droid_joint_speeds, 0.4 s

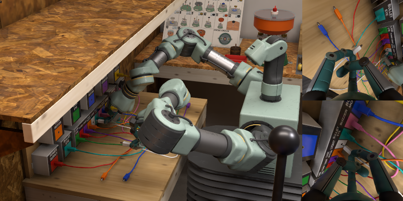R joints 118 12 -109 95 -125 83 63, 605 -7 43, 59 -1 -81, -81 0 -59, 13, tips 0 29 102, 7 0 143, -8 1 144. L joints 130 47 -103 140 -126 98 63, 433 190 81, 59 0 -81, 81 0 59, 13, tips 0 -28 100, 7 -3 143, -7 -4 143. Torso joints 47. Base. Camera -33 1433 846, 28 -86 -42, -95 -30 -1

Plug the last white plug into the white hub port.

[-0.05, -0.06, 0.01, -0.19, 0.09, 0.02, -0.09, 1.00, 0.000, 0.000, 0.000, 0.000, 0.000, 0.000, 0.000, 0.000, 0.000, 0.00, 0.00, 0.00, 0.00, 0.00, 0.00, 0.00, 1.00, 0.000, 0.000, 0.000, 0.000, 0.000, 0.000, 0.000, 0.000, 0.000, 0.000, 0.000, 0.000, 0.000]
